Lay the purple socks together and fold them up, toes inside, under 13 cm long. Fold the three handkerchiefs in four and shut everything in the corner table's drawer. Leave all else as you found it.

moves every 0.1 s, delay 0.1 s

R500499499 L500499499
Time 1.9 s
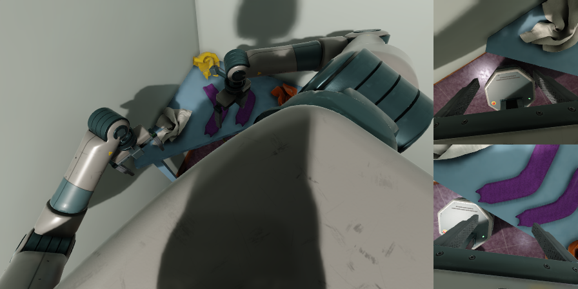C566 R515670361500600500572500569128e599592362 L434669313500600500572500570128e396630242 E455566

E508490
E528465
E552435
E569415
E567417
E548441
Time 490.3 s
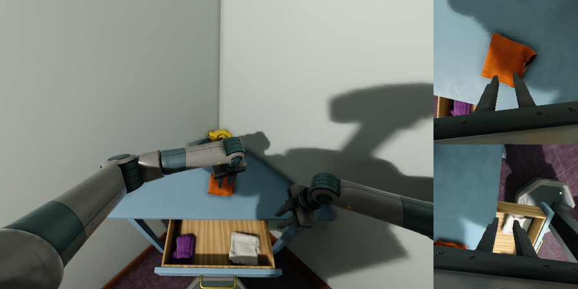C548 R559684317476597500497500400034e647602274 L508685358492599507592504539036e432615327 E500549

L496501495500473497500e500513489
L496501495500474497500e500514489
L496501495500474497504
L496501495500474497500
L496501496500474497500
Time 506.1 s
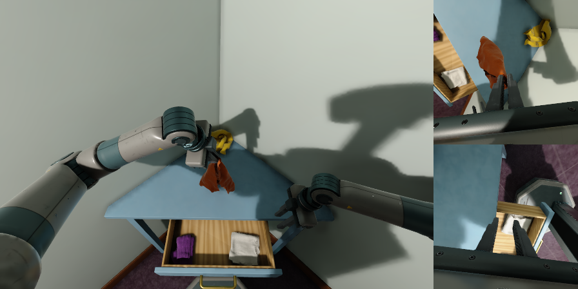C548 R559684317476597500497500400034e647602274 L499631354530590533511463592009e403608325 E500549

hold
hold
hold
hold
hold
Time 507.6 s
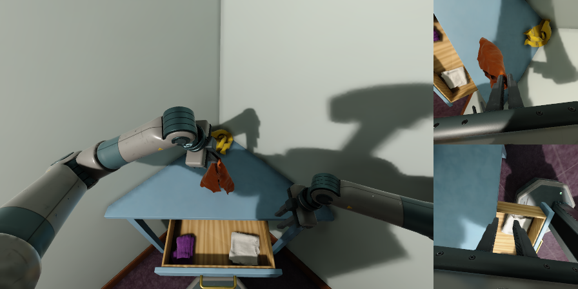C548 R559684317476597500497500400034e647602274 L499631354530590533511463592009e403608325 E500549

hold
hold
hold
hold
hold
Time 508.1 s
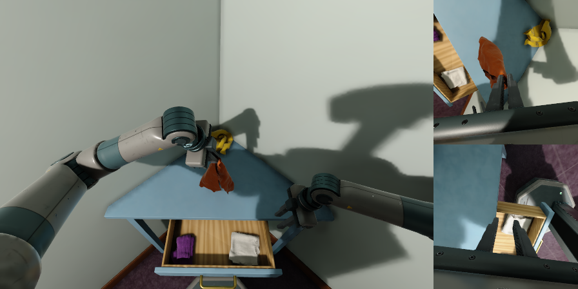C548 R559684317476597500497500400034e647602274 L499631354530590533511463592009e403608325 E500549

hold
hold
hold
hold
hold
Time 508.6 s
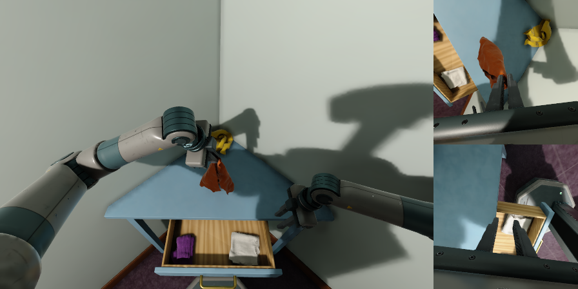C548 R559684317476597500497500400034e647602274 L499631354530590533511463592009e403608325 E500549

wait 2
R497498500501500501500
R494496502501501503500
R488493504501502507500
R482491507500502510500
R476488509500503514500
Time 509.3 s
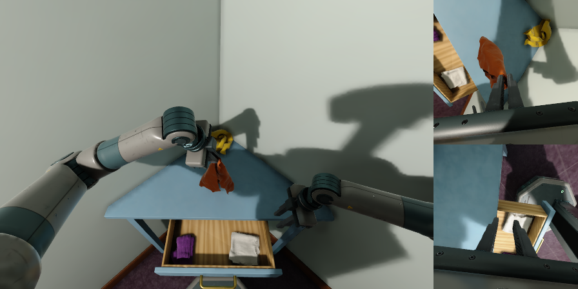C548 R557683318472596501496500400034e647602273 L499631354530590533511463592009e403608325 E500549

R471485512501503517500
R466483514501505520500
R463481516502505522500
R460480518502506524500
R458479518503506525497
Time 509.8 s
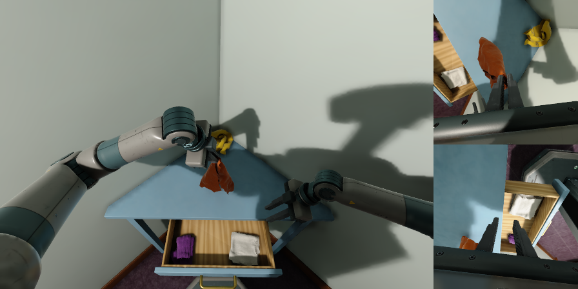C548 R546677324450587504491500400034e647603272 L499631354530590533511463592009e403608325 E500549

R457478519503506525500
R456478519504506525500
R457479519504506525500
R459479518505506524500
R461481516504505523500
